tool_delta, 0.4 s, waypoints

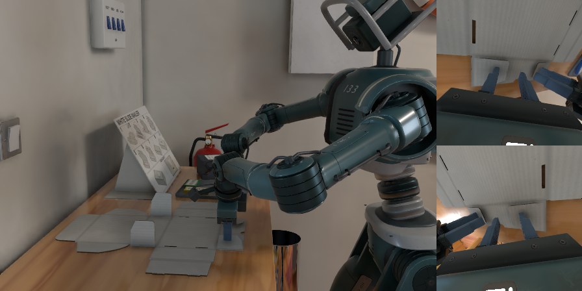R 40 447 1269, -4 90 -44, 7 44 89, 42. L 31 447 1170, 2 90 44, 8 -44 89, 42. Base. Camera 480, 0 19 98, 100 -1 0

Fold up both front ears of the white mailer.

R527539449452494501501 L498476456527534508501 B500500500
